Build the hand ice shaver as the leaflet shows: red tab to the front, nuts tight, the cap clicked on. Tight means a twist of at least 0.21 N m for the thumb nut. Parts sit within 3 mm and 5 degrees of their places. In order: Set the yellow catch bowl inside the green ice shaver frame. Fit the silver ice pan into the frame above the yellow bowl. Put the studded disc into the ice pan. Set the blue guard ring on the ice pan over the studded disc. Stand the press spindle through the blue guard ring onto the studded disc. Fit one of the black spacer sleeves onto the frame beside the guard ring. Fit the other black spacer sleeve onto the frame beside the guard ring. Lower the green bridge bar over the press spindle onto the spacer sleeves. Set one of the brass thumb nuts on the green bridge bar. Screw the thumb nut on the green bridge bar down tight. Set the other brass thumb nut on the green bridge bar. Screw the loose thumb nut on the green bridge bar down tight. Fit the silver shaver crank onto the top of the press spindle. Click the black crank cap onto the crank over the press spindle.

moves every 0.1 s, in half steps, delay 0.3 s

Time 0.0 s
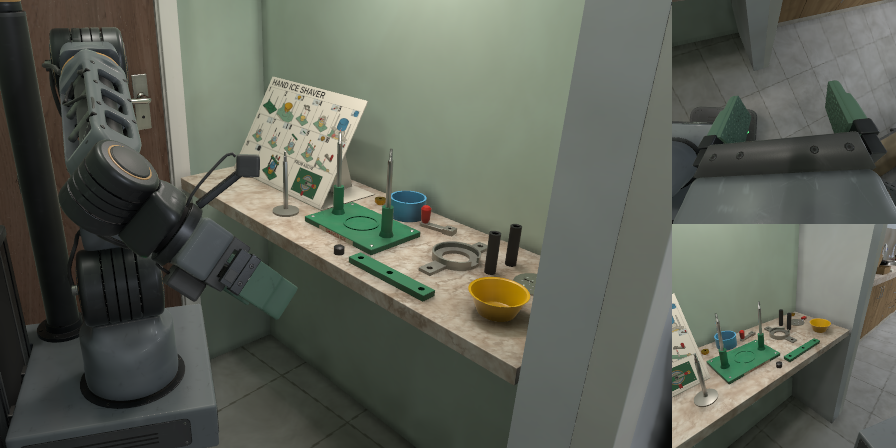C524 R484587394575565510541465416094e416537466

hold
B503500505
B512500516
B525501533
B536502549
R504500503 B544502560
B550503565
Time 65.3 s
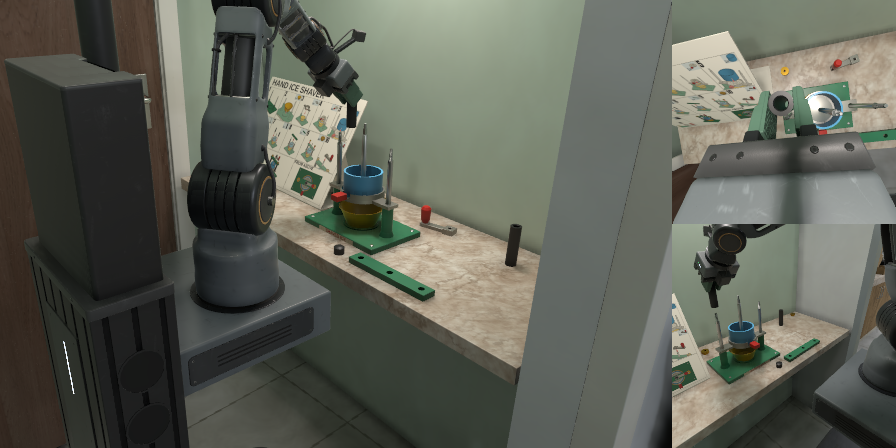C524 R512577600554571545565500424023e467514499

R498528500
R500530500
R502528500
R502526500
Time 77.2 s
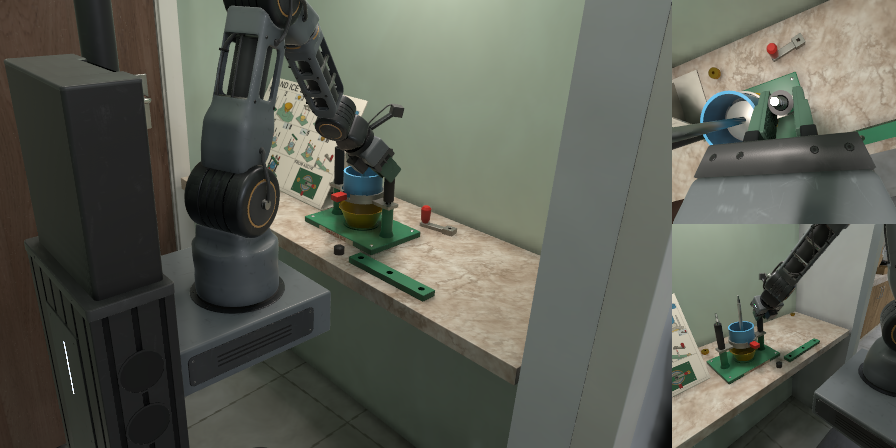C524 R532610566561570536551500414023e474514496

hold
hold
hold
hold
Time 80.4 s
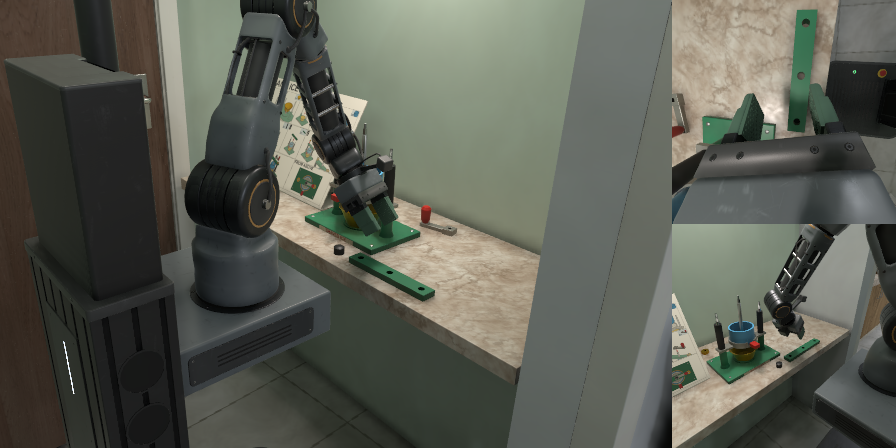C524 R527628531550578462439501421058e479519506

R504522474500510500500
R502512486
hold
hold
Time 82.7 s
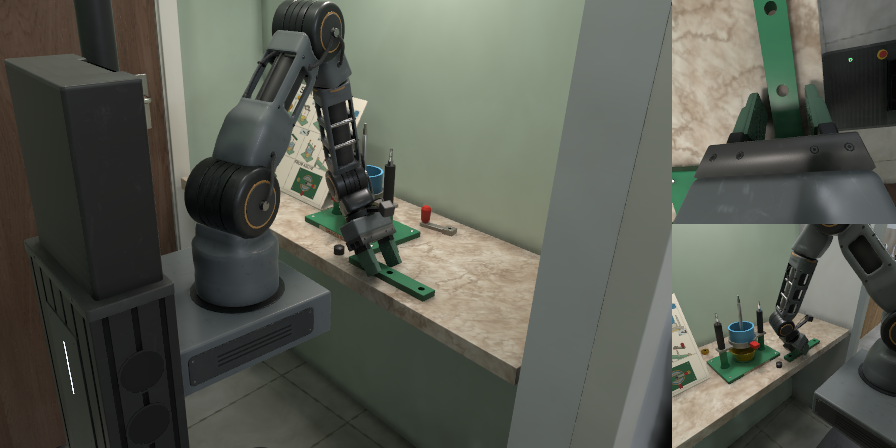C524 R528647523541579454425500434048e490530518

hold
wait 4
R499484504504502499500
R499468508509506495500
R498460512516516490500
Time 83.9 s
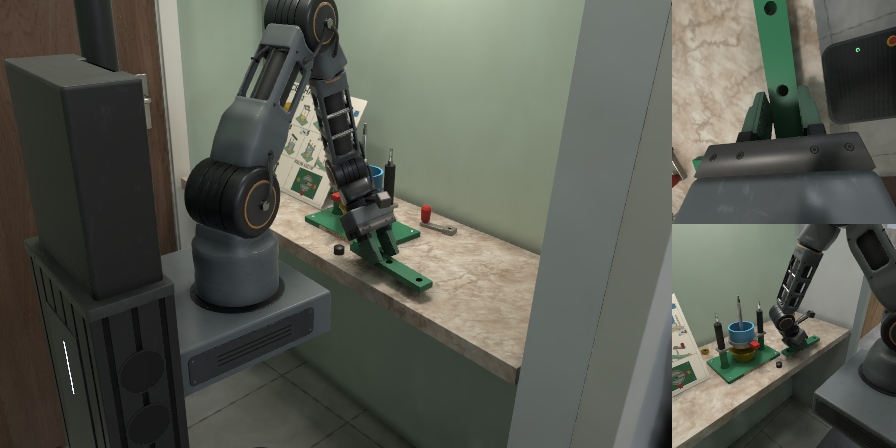C524 R528641525541581457422507438034e487526514

R498476512515532492500
R498478512515532492500
R496480512515534492500
R496480512515534494500
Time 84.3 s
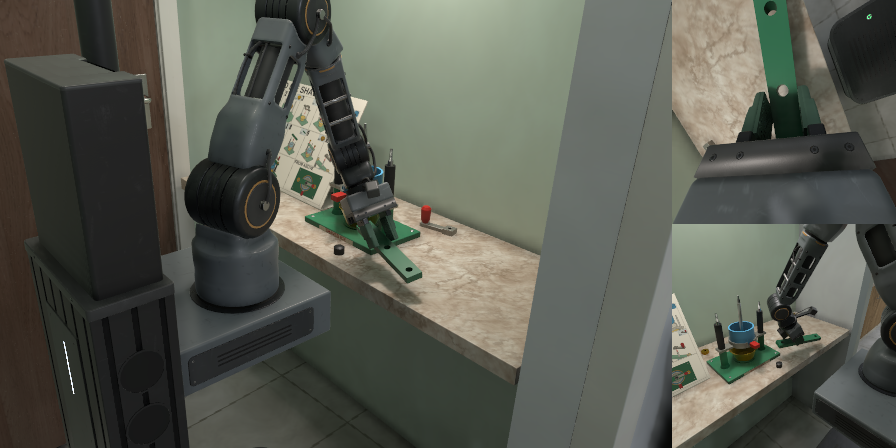C524 R527635528538583460411521459034e484522509

R498478512517532495500
R498478512515532494500
R496480512515534496500
R496480514515534496500
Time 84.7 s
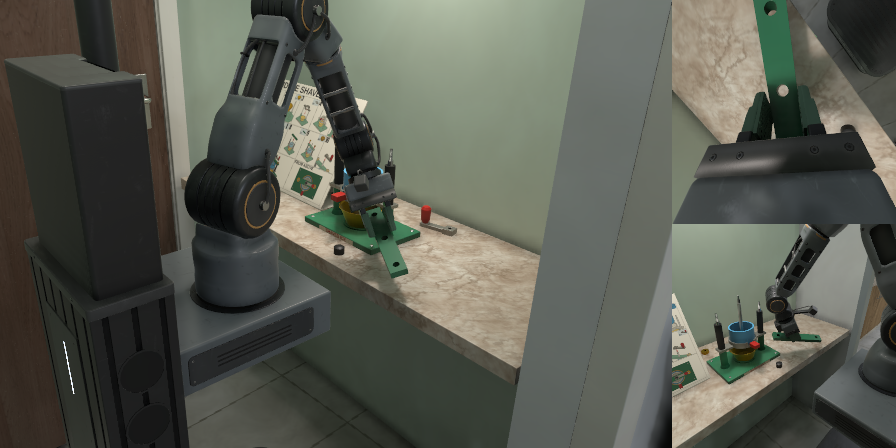C524 R527630531531587461405529489034e483520507

R496480512515534496500
R496480512514534498500
R498478514514534498500
R498478514514534498500
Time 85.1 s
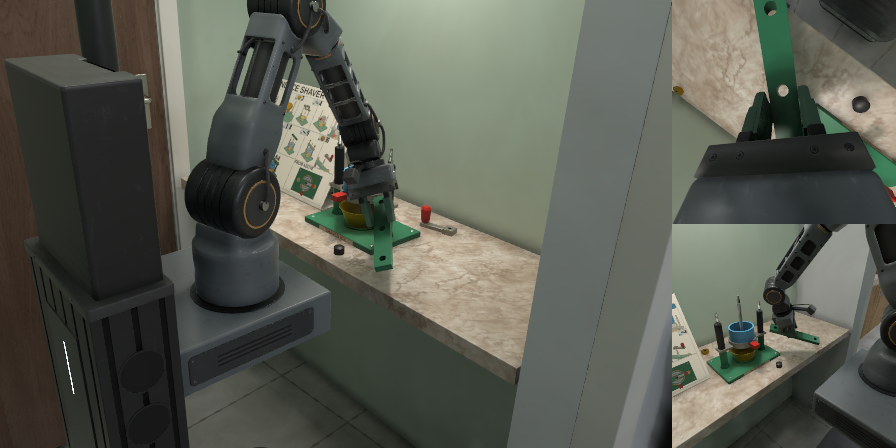C524 R526626534525590464406532514034e482519504

R496480514514534498500
R496480514512534498500
R498478514512534500500
R498478514514534502500
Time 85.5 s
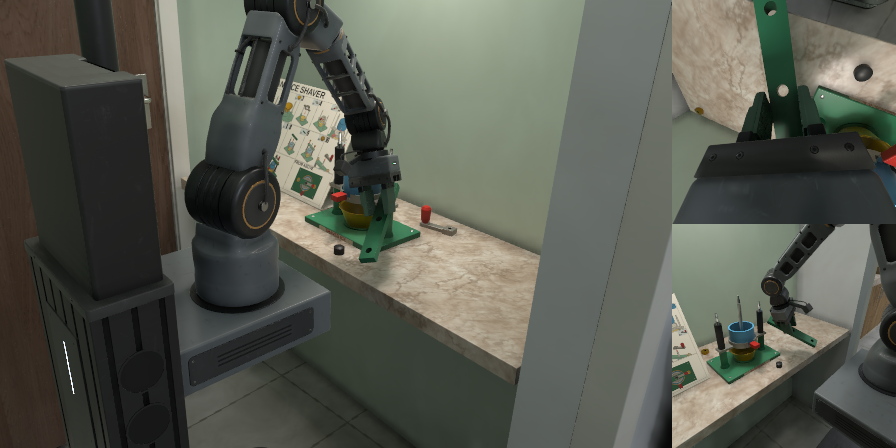C524 R525621537517594469415530544034e481518501

R498480514514534502500
R496480514512534502500
R496478516512534502500
R496478516512534504500
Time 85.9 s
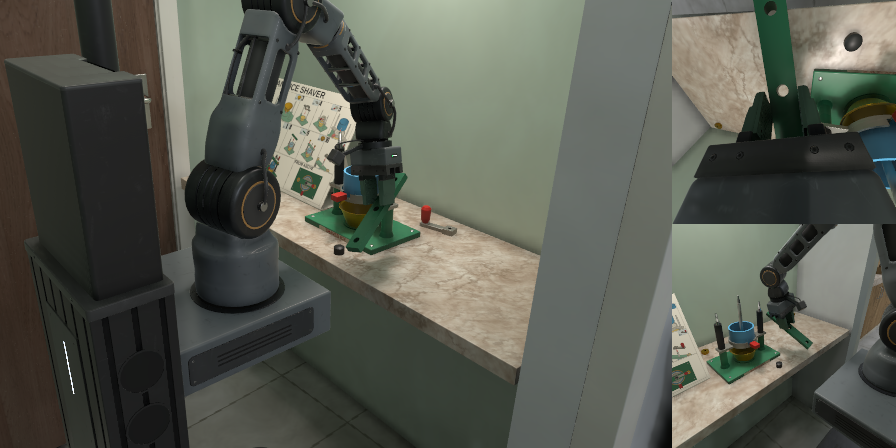C524 R525617540509597476430524567034e480517499

R498478516511536506500
R498478514511536506500
R496478516511534506500
R496478516511534506500
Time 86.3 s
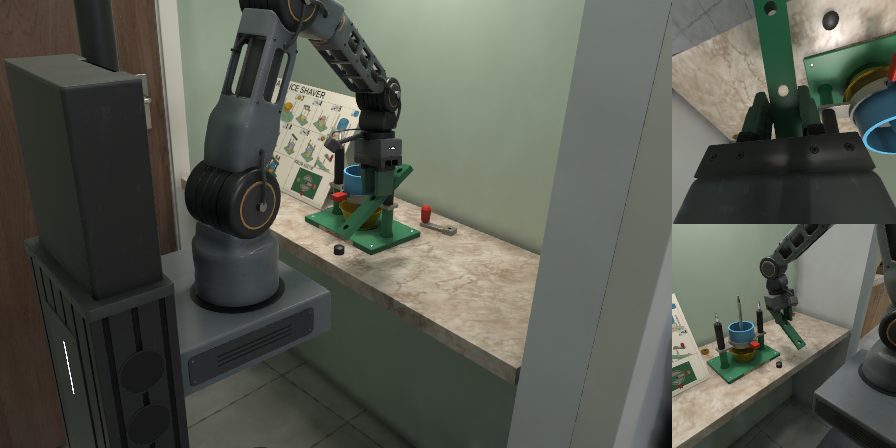C524 R524612543501599483450516585034e480516497

R496478516511534508500
R498476516511534510500
R497476518509534509500
R495478517509534509500
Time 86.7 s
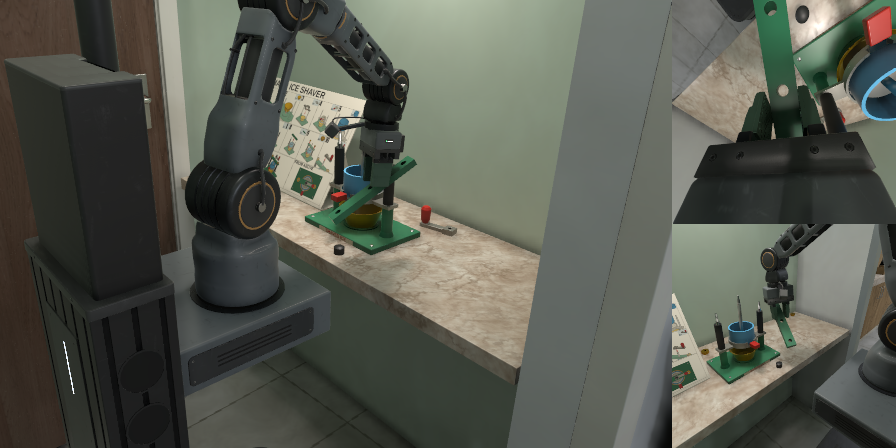C524 R523608546493599492474506596034e479515495

R496478516510534512500
R498476516510534512500
R497476518508534513500
R495476517508534513500
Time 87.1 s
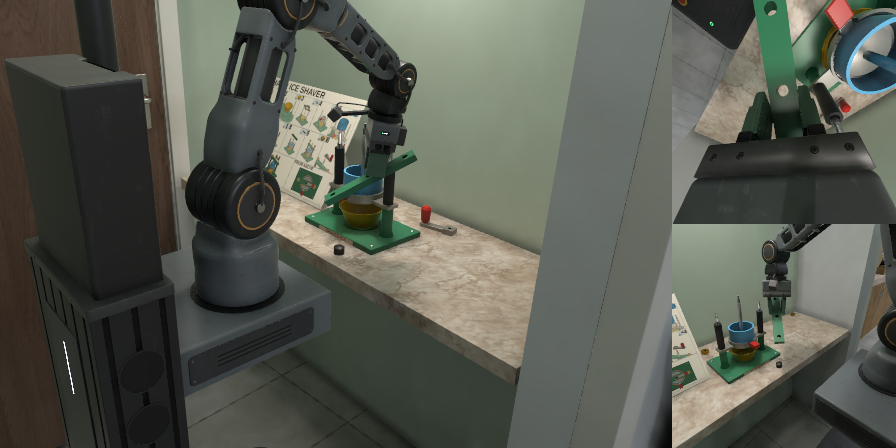C524 R522603550485599502500498600034e479515494

R495476517508532513500
R497474518508532515500
R497476520507532517500
R495476517507532519500
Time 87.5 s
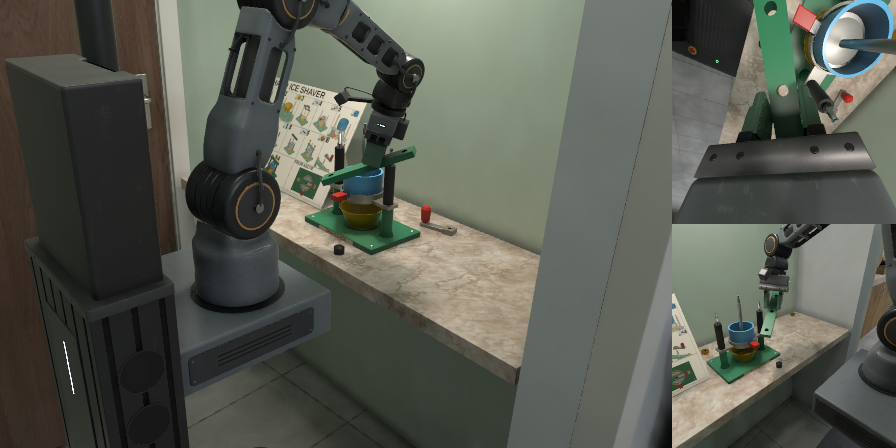C524 R521598554478597513526493596034e479514492

R495474517507532519500
R497474520507530519500
R497474520507530521500
R497472522507530521500
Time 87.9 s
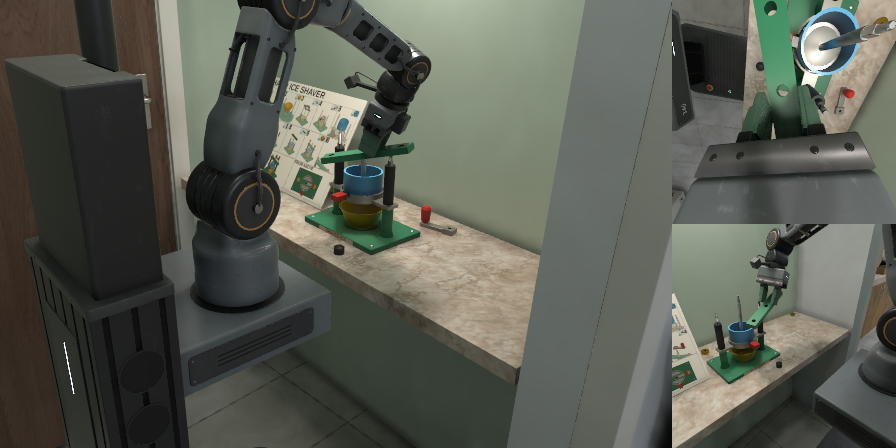C524 R520593558470592525549493587034e480514491

R496468524507528521500
R495460532509524520500
R494458536510518516500
R493468531507510509500
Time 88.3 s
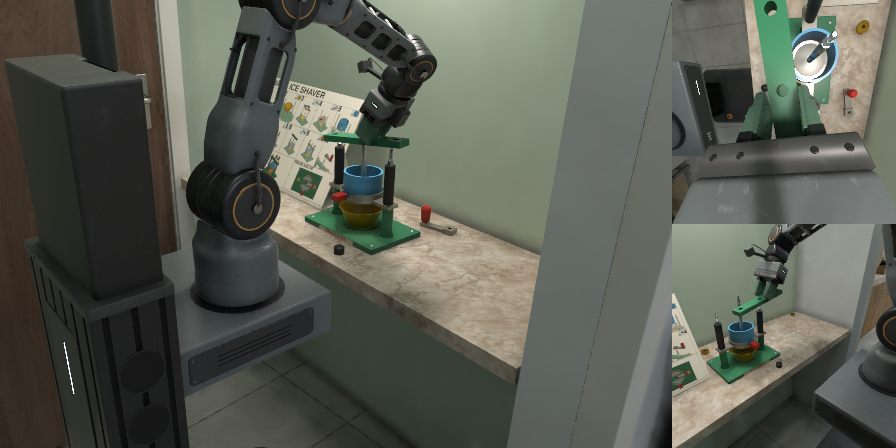C524 R520587563463585537569498573034e480514491

R494480523504502503500
R498492512
R499496504502500500500
R500498500
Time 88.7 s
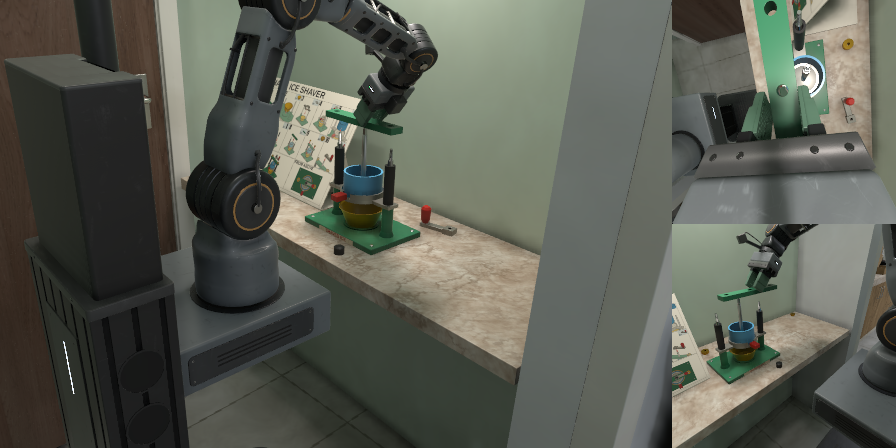C524 R518580570460579546577502564034e480514491

hold
R502500502
R506500515
R509500532
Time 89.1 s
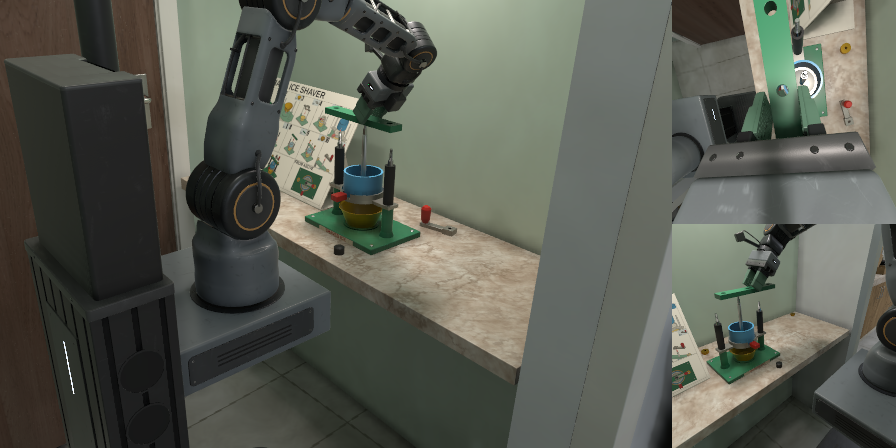C524 R518579571460579546577501564034e480514492

R510502540
R510506538
R507512523
R503518509
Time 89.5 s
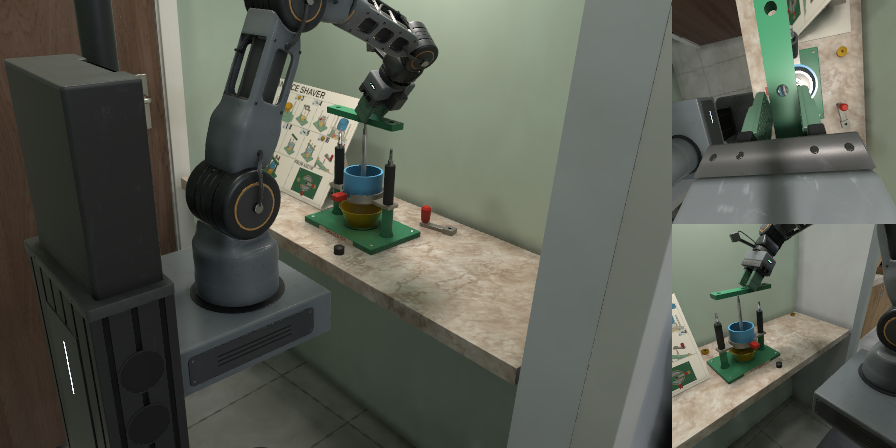C524 R519580575460579546576501565034e482515494

R500524500
R500528500
R500526500
R500520498
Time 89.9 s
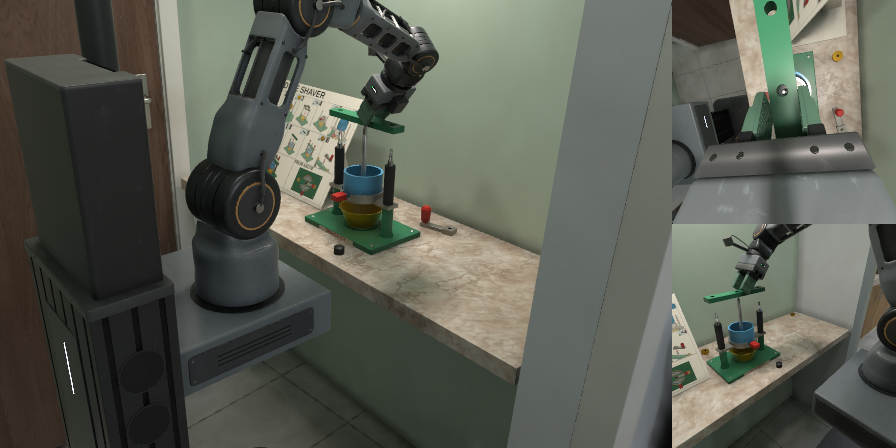C524 R521583580460579546576501565034e485518498

R500514498
R500512498
hold
R500502500
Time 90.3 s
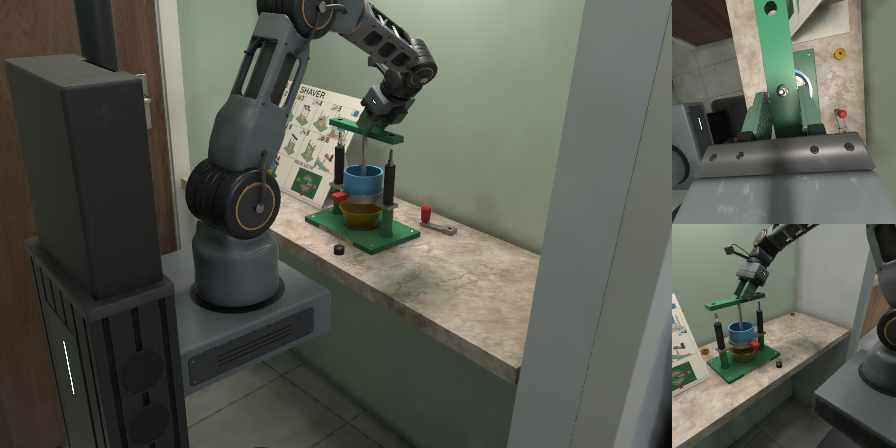C524 R521588580460579546576501564034e486518499

hold
hold
R500506500
R500514500
R500522500
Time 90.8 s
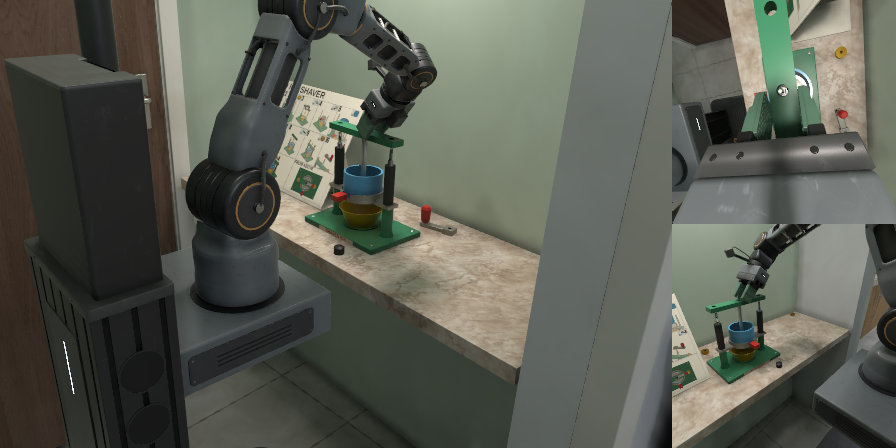C524 R521590580460579546576501564034e486519500

R498524498
R498526498
R500526500
R500522500
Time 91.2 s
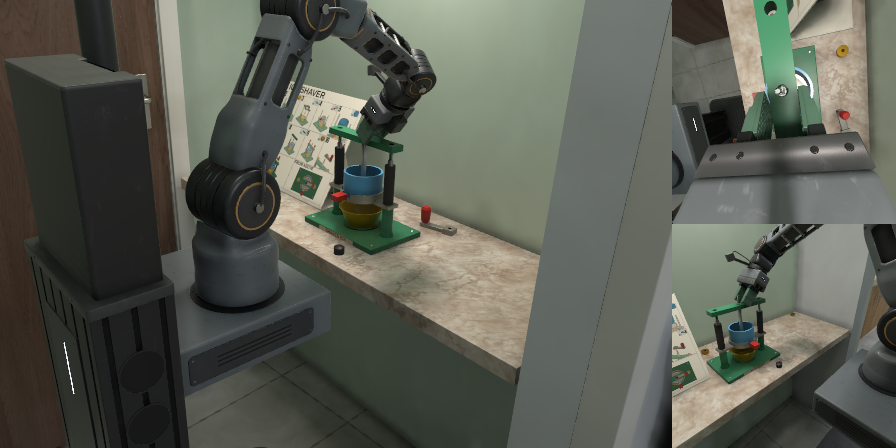C524 R521594580460579546576501565034e487519500

R500518500
R500516500
R500516502500500500516
hold
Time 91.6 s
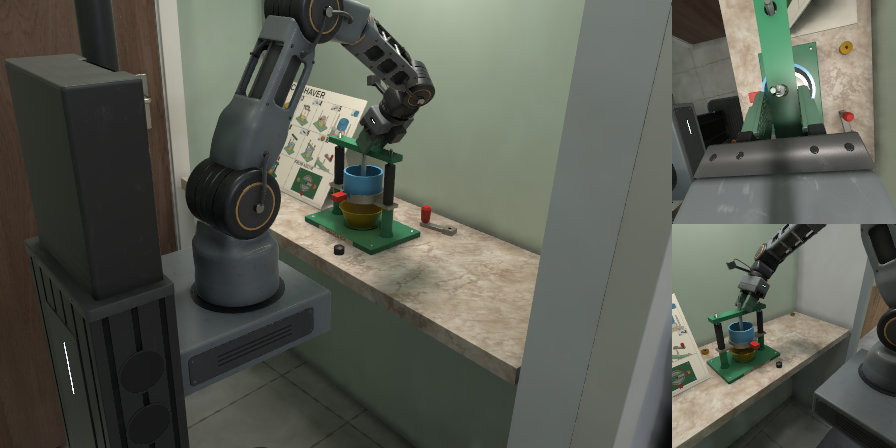C524 R521599579460579546576501564034e489520502

hold
hold
hold
hold
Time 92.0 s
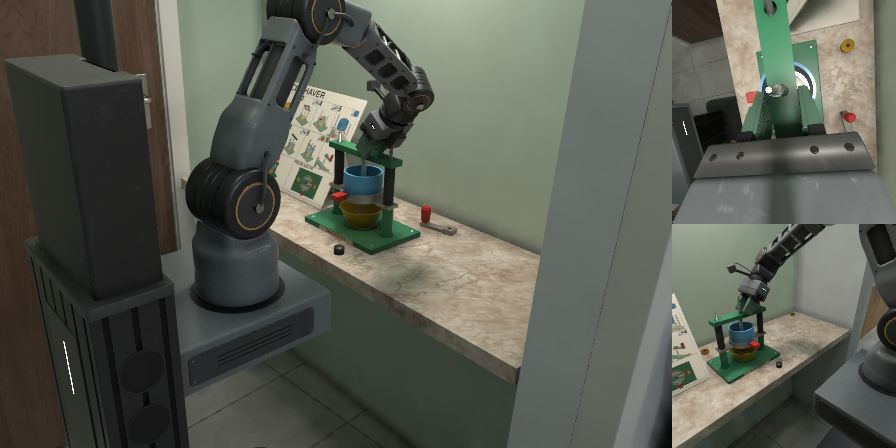C524 R521601579460579546576501564034e489521503

hold
hold
R500486500
R500468500
R500448500
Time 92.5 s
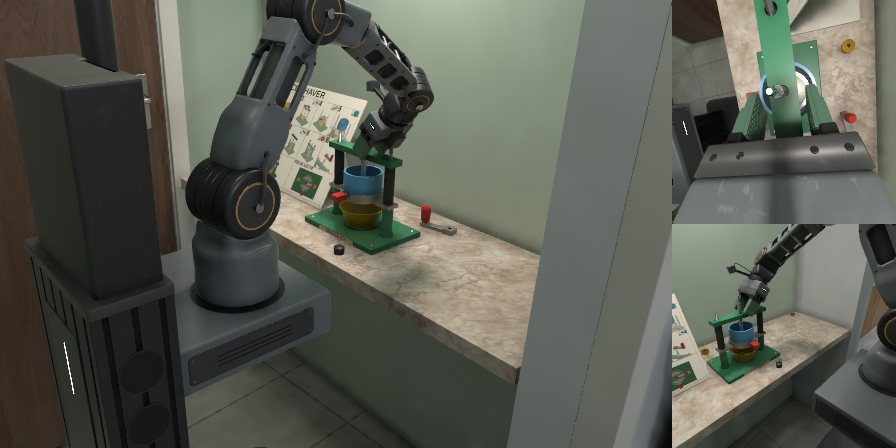C524 R520602579460579546576501565050e489521503

R500436500
R500432500
R500434500
R500448500
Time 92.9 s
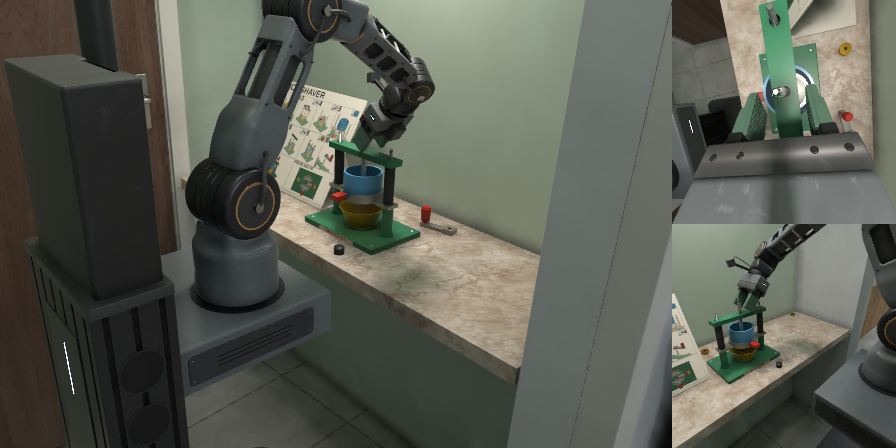C524 R520595580460579546577501564050e488520501

R500466500
R502484500
hold
R500500500
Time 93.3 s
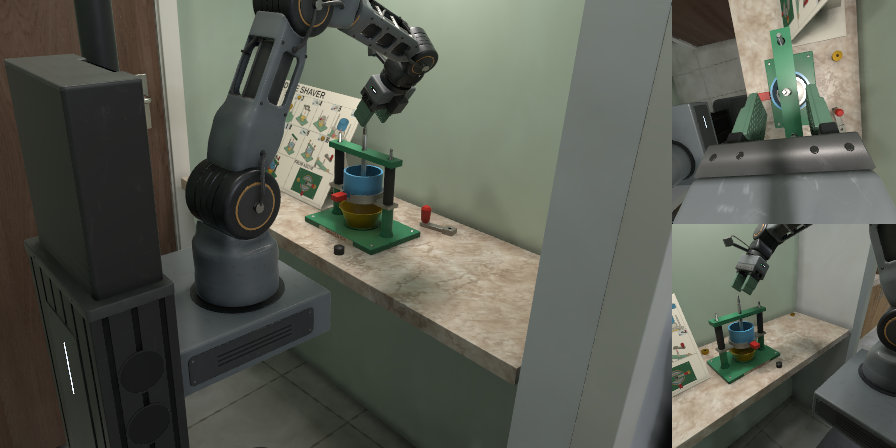C524 R520583580460579546577501564050e485517498

hold
B501500500
B509500500
B524500500
B539500500
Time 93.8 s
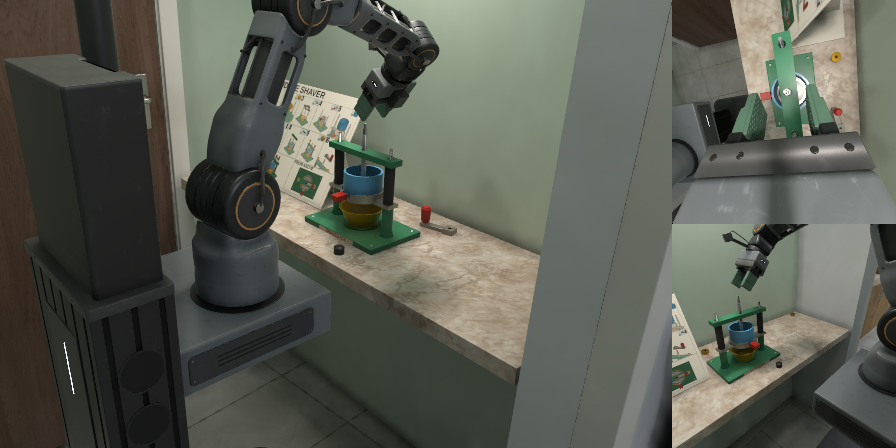C524 R521580580460579546577501564050e484517498

B548500500
B550500500
B544500500
B532500500
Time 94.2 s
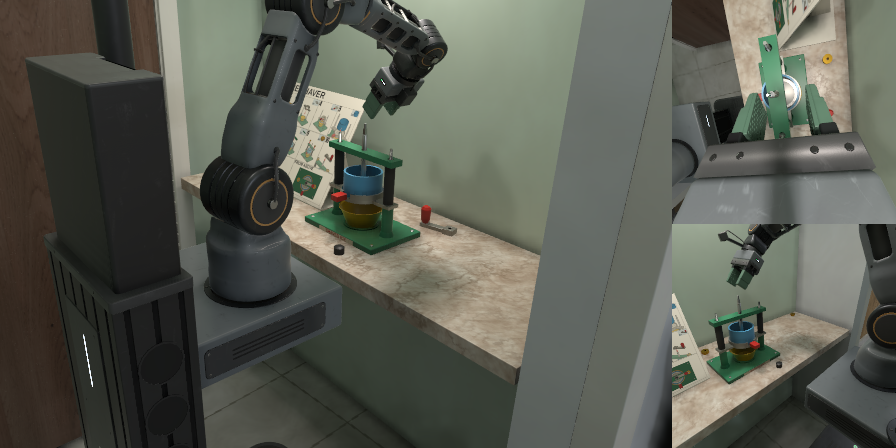C524 R525579584460579547577501564050e491517504

B515500500
hold
hold
hold
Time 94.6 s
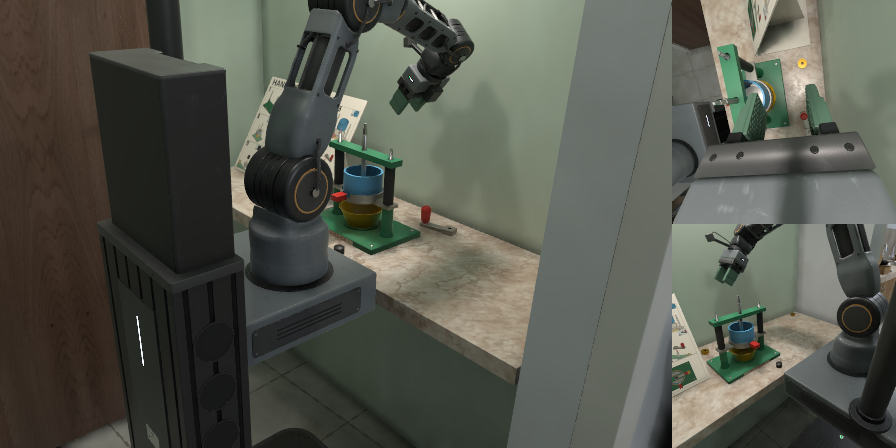C524 R542580598460579546576501564050e506517516

hold
R513496494500504500506
R530494487500508498500
R546504477498512498500
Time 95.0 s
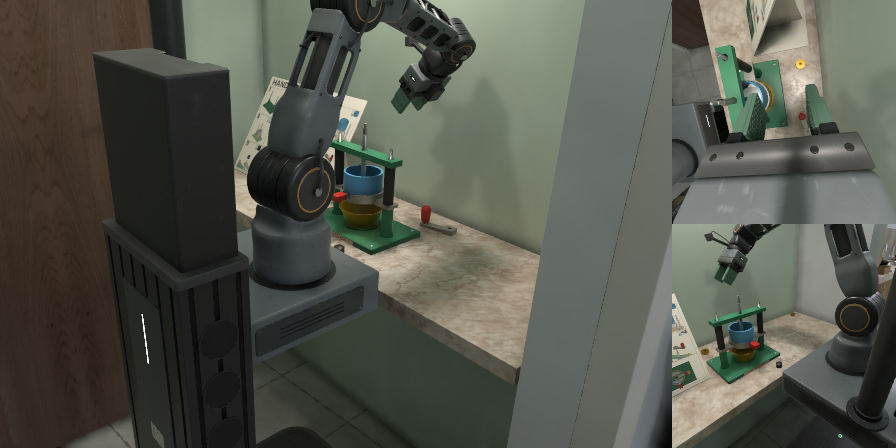C524 R542580598460579546576501564050e506517516

R555516470494514497500
R553534472487514494500
R544552480479512491500
R525568496474506488500
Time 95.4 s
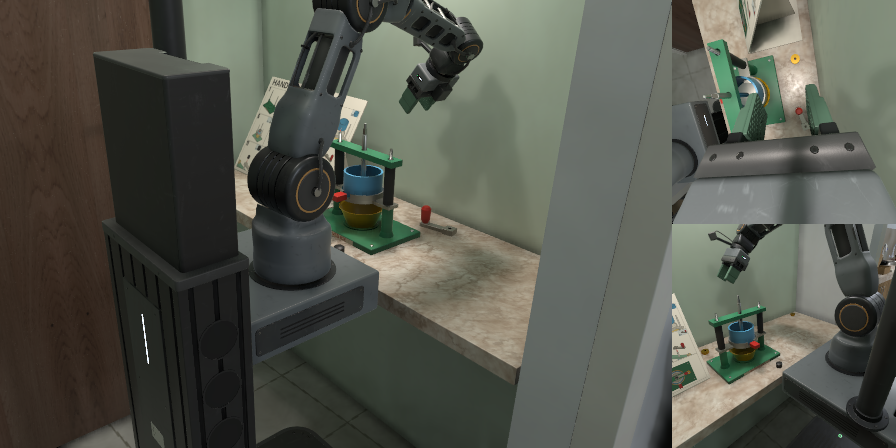C524 R548580596463580548580500560050e507517515

R509576509470502485500
R495576521470496483500
R486574528472492482500
R479570533475490478500
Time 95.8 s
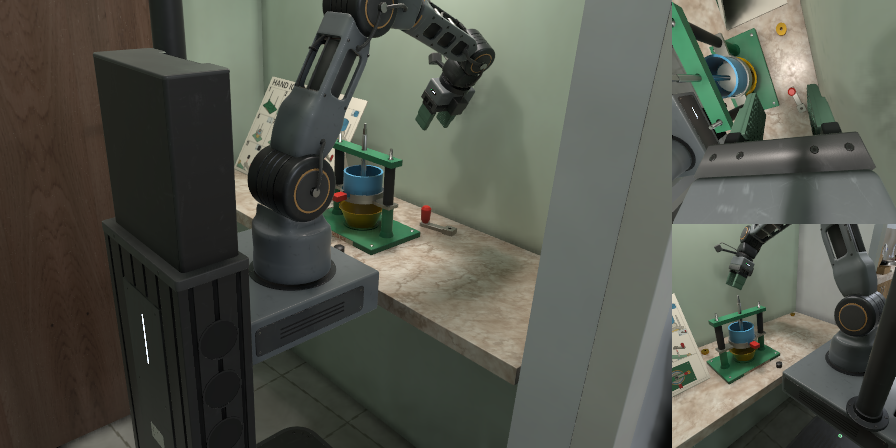C524 R557588591471586541584503554053e512520518

R474568536477488476500
R472564540480486475500
R471564542482486475500
R464566547487484482500
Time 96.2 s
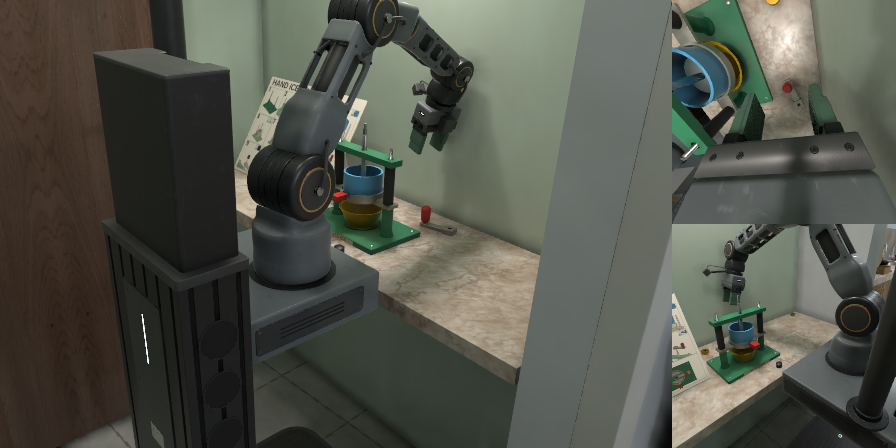C524 R555604596482596521583504556056e513525528

R458568552492484489500
R455568556493484495500
R453566555494484499500
R456560550498488502500
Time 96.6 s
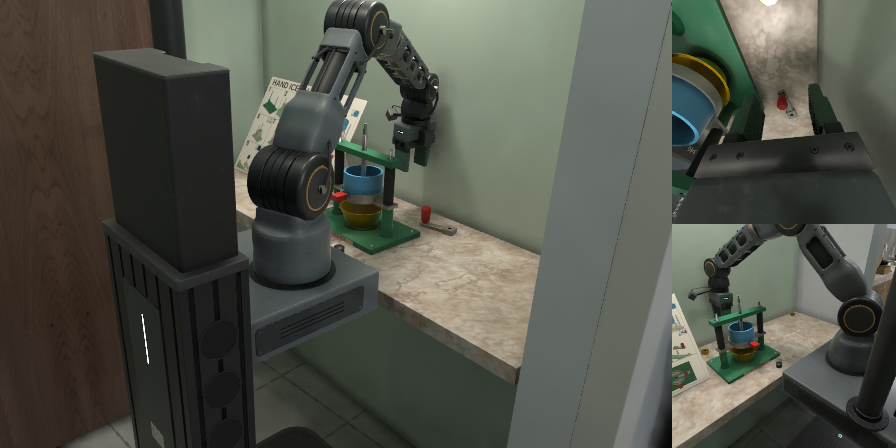C524 R548620606499600505575498566056e511531539

R461550545500490502500
R472536534500492502500
R480524523500494502500
R490512511
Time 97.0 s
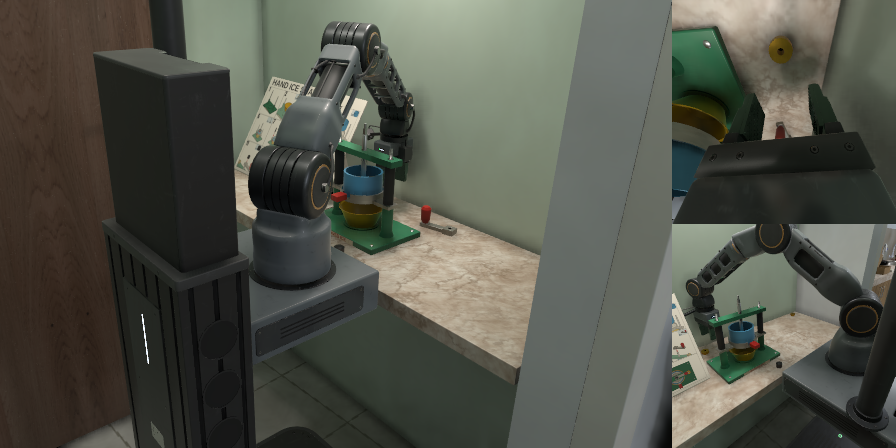C524 R539633617501600500568499573056e509542551

hold
hold
hold
hold
